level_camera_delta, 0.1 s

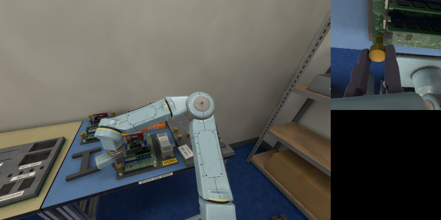R -193 478 318, 0 100 0, 82 0 57, 22. Camera 527, 0 53 85, 100 0 0

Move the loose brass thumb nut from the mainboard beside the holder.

R497499502500460500494
